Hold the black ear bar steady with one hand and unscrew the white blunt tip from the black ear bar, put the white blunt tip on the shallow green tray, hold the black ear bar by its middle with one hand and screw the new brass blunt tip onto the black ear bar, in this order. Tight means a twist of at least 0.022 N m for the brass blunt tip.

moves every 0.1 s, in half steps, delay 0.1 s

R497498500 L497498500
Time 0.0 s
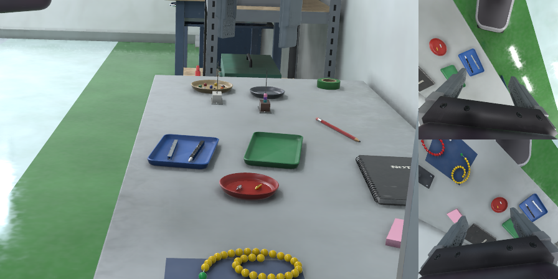C518 R517538479499600500424499565094e485420465 L463529545499600500424499565094e418421526

R497504500 L497504500
R497518500e501520501 L497518500e501520501
R497534500e500536500 L497536500e500536500
R497546500e500548500 L497548500e501548501
R497548500e504548501 L497550500e503548503
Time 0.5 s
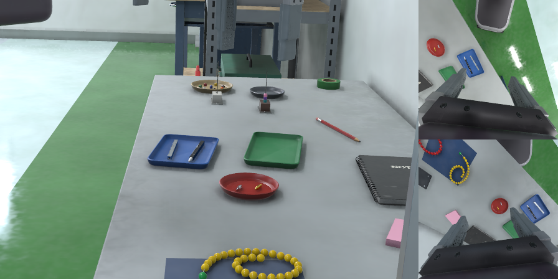C518 R517544479499600500424499565094e485425465 L463535545499600500424499565094e418425526

R496546499e504546501 L496546499e501546501
R497536500e499540499 L499536499e497540500
R499522499e493530496 L499520499e494530498
hold
R496498499
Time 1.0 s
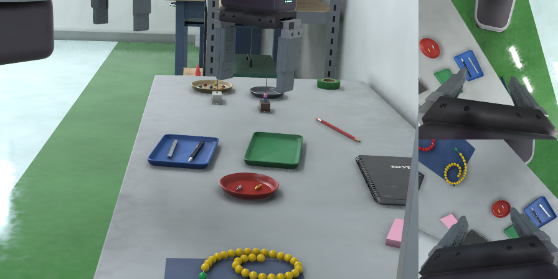C518 R517553479499600500424499565094e485435465 L463544545499600500424499565094e418436526

hold
hold
hold
R499498504501512501494 L507510501500496500486
R496498510503526503488 L521524500500490500473
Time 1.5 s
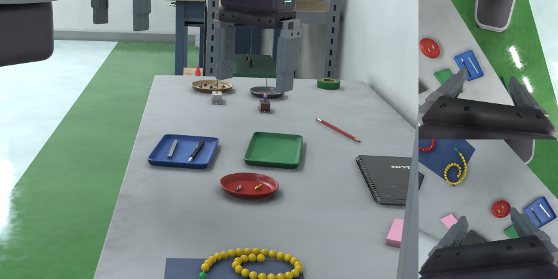C518 R517553479499600500425499566094e485436465 L463544545499600500424499565094e418436526

R495500517506548505500 L541544502500482500500
R496500523506566508494 L560560502501476499486
R495500527506578511500 L571574501500472497500
R495498530507584514494 L575578500500470497487
R493498529507586517500 L577580501500468497500
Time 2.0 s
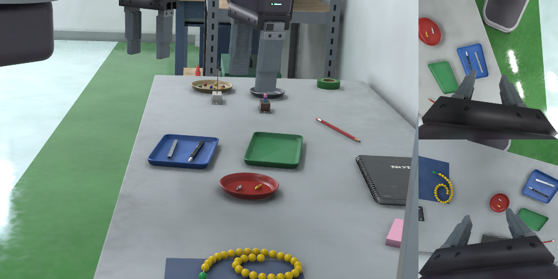C518 R516553485494600506469492595070e486437466 L477559546499600500413499550041e430449528

R495498530505586518494 L578578502500468497494
R493498529501586520500 L574578501500470497500
R493498532500584521494 L568576501501472496500
R493498532500584521500 L550572501501478496500
R492498530500584524494 L534564501501486496500
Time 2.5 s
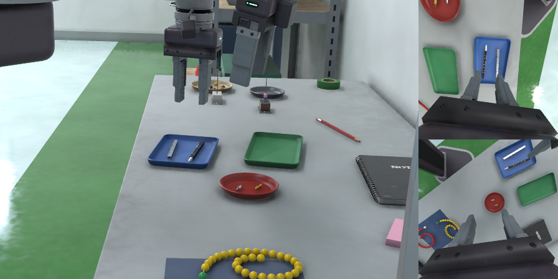C518 R516553493485598515546493588058e489438467 L496580546499600500403499525034e444475530

R493498529497582524500 L516546500
R493498529495584527494 L504532498500498497500
R493498529493582529500 L500514500
R493498532495582530494
R493498532493580532500
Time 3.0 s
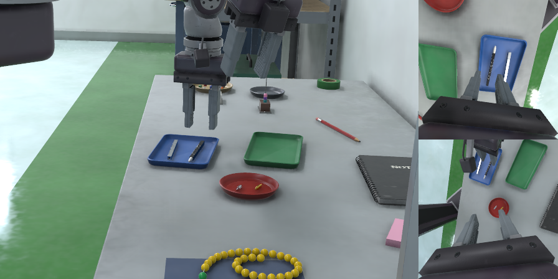C518 R515553500478595524591512539047e492441469 L499590546499600500402500521034e446489530

R495498530489580533494
R495498530488580535500
R495498530487578536494
R493496532487576539500
R492498530486576541494
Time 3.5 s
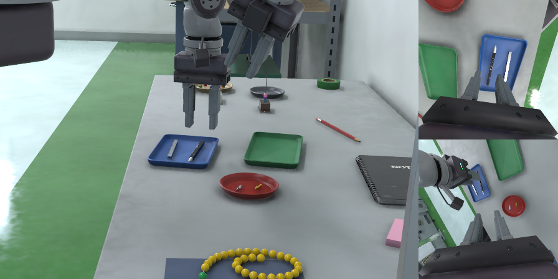C518 R514553509469589534582543462029e495444471 L499589546500600500402500521034e446489530

R493498529483576541500
R493496529483574541500
R495496527483570541500
R496498526483562538500
R496498520486546531500
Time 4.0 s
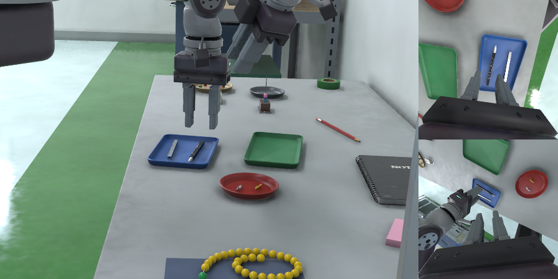C518 R513553516462582543522552418023e498448473 L499589546500600500402500521034e446488530

R497498513490532520497
R496496504496516510500
R496498502
R497498500500500500500
hold
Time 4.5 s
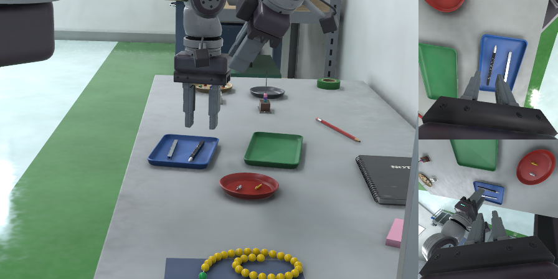C518 R513553519460580545498549413020e500450474 L499589546500600500402500521034e446488530

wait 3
R496498499
R494496498 L496496499
hold
L496496499
hold
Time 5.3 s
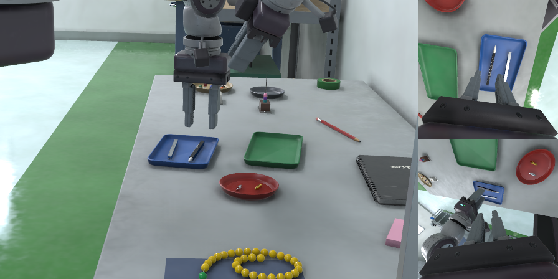C518 R512553519460580545499548413020e499449474 L499589546500600500402500521034e446488530

hold
L494508500500500500489
L493520502500500500484
L492534503
L492542503
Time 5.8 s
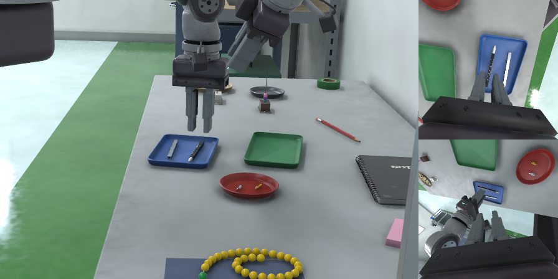C518 R512553519460580545499548413020e500449474 L498592546500600500402500521018e446490530

L492542503501498499500
L494534500
L497524500
L499514499
L497506500
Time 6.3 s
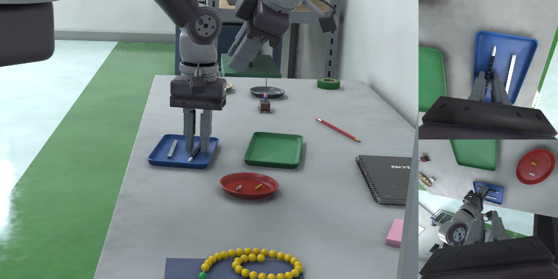C518 R512553519460580545499548413020e499449474 L497601547500600500402500520018e446498530

hold
hold
L497498500500500500482
hold
hold
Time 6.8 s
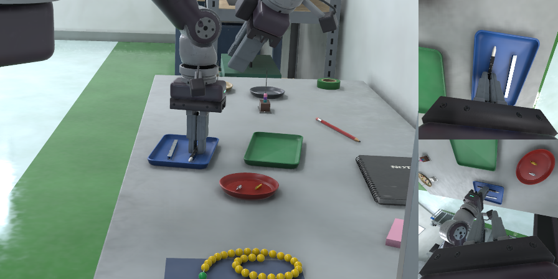C518 R512553519460580545499548413020e499449474 L497602547500600500402500520006e446499530

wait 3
L497486500
R496498502 L496474499
R493498502 L494458500497496497500
R490498505 L489448501494490495500
R481500513500502503500 L482444503488478487500
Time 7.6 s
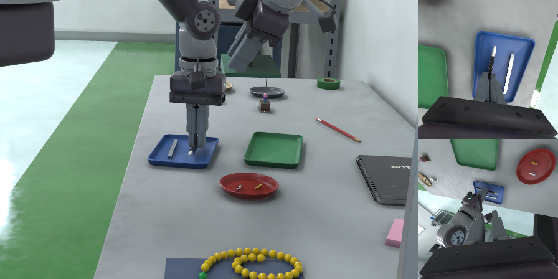C518 R512553519460580545499548413020e499449474 L497598547501600500402501519006e446494531

R472502523503504505500 L473450503482466478500
R461502532505504507500 L466456505474456475500
R454504537505504507500 L464458508469450475500
R450504541503504508500 L462460509464448474500
R450504541503506508500 L462460509460450476500
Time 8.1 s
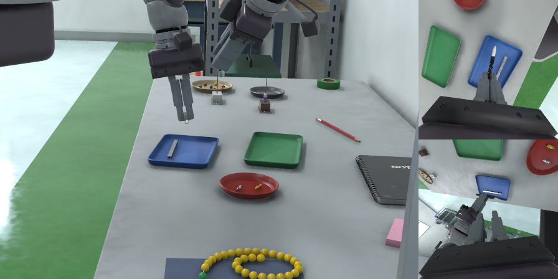C518 R505554525458577548494550414020e497450478 L491585548522597486403520486006e438475537

R450504541503506508500 L461460508456452477500
R451504540503506508500 L464458508453454477500
R453504538503504508500 L464460508453456480500
R455504535505504507500 L466462508456462483500
R465502528505504507500 L473470506464472487500
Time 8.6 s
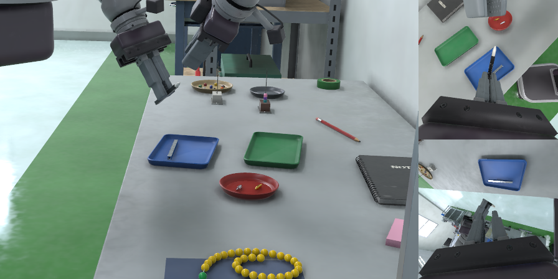C518 R493556536454573551486551415020e493452486 L482575550550581468424523439006e424468547

R477500517 L483480504474482490500
R489500506 L493490502487492497500
R496500502501500501500
R499498499
hold
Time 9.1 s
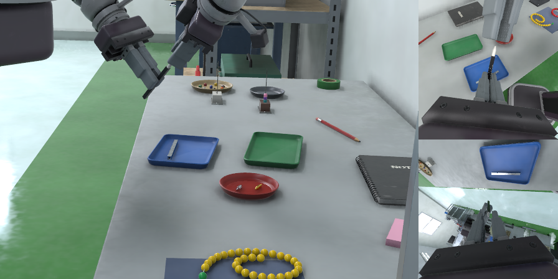C518 R488556540453570553483552416020e492453489 L479571551560570461435514425006e419468551

hold
hold
R494502500495508506496
R492508503489516512494
R488514508489516512500
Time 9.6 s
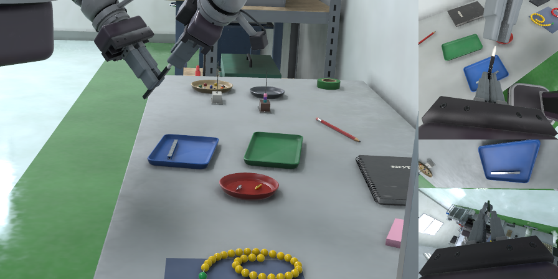C518 R487557541453570554478550416014e492454489 L479571551560570461435514425006e419468551

R485516511492512509500 L499498499499500499500
R485514511
R489508509499502501500
R496504504
hold
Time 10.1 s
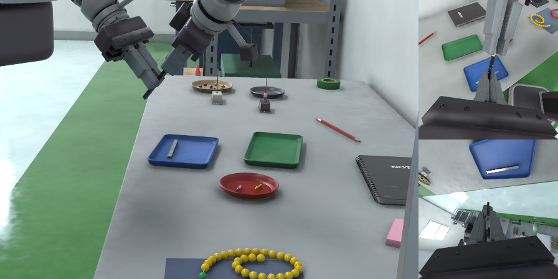C518 R484560543452570553470544415014e491457492 L479571551560570461435514425006e419468551

R499498499
R499498499500500500487
hold
hold
hold
R497498497504494496500
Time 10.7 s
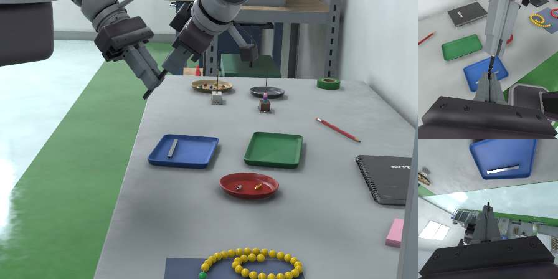C518 R485561543452570553470544415005e491457492 L479571551560570461435514425006e419468551

R497498497523468475500
R499498499541440454500
R499498499552424442500
R499498499554420439500
R497498497554418436500
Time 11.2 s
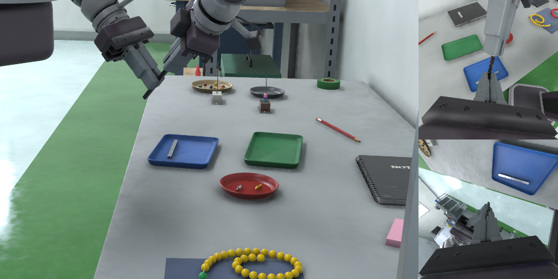C518 R485561543452570554514566426005e491457491 L479571551560570461435514425006e419468551

R497498497553420437500
R497500497554420439500
R499500499553420440500 L497496500
R499500499554420439500
R499498499553420437500
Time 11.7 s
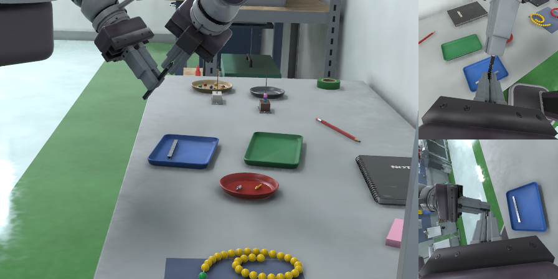C518 R484560543452570554582557499005e490458490 L479571551560570461435514425006e420468551

R500500497553420437500
R500500497553420437500
R500500497554420439500
R499500499554420439500
R499500499553420437500
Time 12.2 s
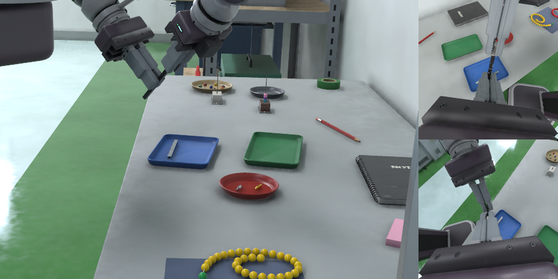C518 R484560543452569554569492572005e488459489 L479571551560570461435514425006e420468551

R499500499553420437500
R500500500553420437500
R500500500554422439500
R501500499556420437500
R499500499553420437500
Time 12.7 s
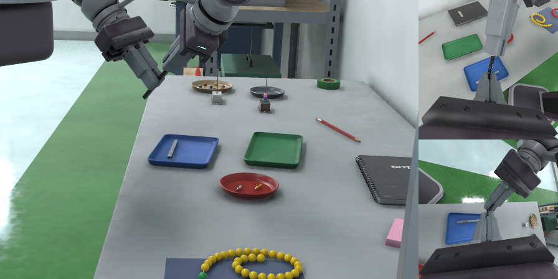C518 R484560543452569553489435575005e486461487 L479571551560570462436514425006e419468551

R500498500554420436500
R500498500554420436500e496506496
R500498500554422439500
R500500500553422437500
R500500500553422437500
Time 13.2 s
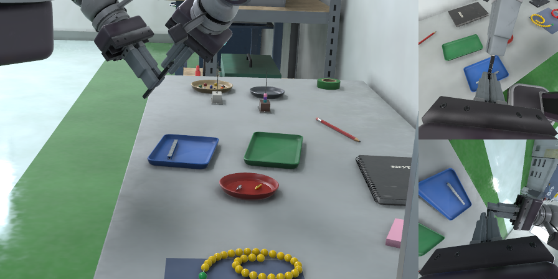C518 R484560543452570553419441504005e484463485 L479571551560570461436514425006e419468551

R499498499553420437500
R499498499554420439500
R497498500552426442500
R497498500533454463500
R497498500513482485500
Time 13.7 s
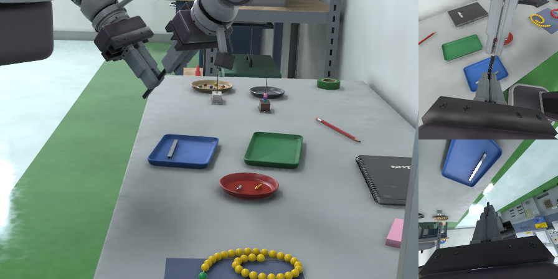C518 R485560543452570553428504431005e481466482 L479571551560570461435514425006e419468551

hold
hold
R499500499500500500510
R499500499500500500508
hold
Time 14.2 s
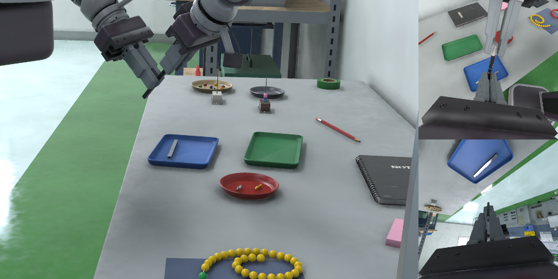C518 R484561543452570554434512426016e481466482 L479571551560570461435514425006e419468551

hold
R499498499496506504500
R499498499476534527500
R499498499455566551500
R499498499444582563500
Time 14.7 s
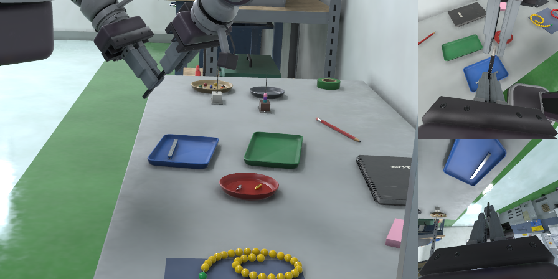C518 R485561543452570553423496437013e481466482 L479571551560570461435514425006e419468551

R497498500442586566500
R497498500442586566500
R499498499442586566500
R499498499443586567500
R499498499443588567500
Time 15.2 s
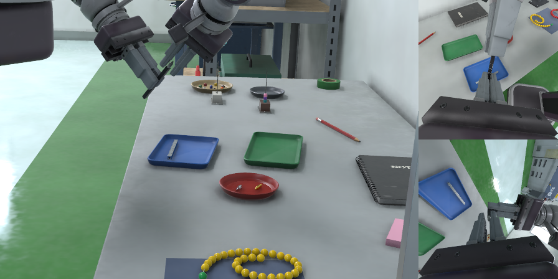C518 R485561543452570553428434522013e484463485 L479571551560570461435514425006e419468551

R497498497442586566500
R497498497442586566500
R499498499442586566500
R499498499442586566500
R499498499443586567500
